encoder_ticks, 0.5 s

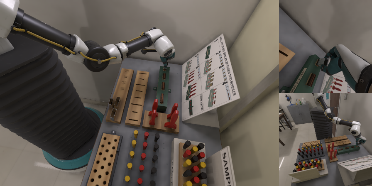R joints 35 16 54 33 -56 -55, 611 -361 74, 14 -21 -97, 82 58 -1, 12, tips 15 28 124, 15 65 125, 7 45 63, -10 43 56, -22 42 51. Torso joints 450. Base. Camera 14 -706 704, 43 39 -81, 70 -71 3
2447,2235,2667,2418,1411,1417,12,15,28,124,15,65,125,7,45,63,-10,43,56,-22,42,51,450,0,0,2048

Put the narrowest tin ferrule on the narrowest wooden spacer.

2451,2233,2650,2421,1424,1407,0,18,53,115,20,40,116,7,44,63,-10,43,56,-21,42,51,450,0,0,2048
